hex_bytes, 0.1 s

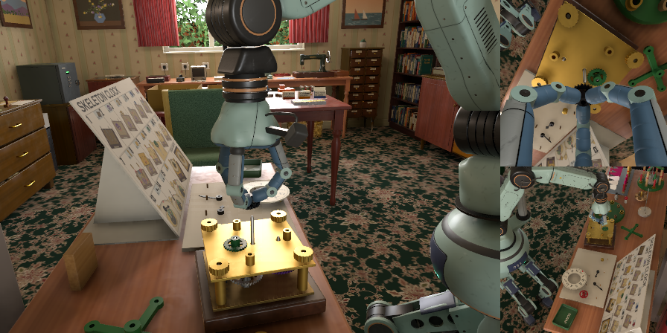R -8 220 468, 0 100 -1, -98 0 -22, 8, tips 0 -13 132, 10 5 132, -11 6 132. Base. Camera 360, -1 33 94, 100 2 0

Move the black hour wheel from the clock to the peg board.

6FE8527E280D7ED81DFFF800800800800800800800800800800800800
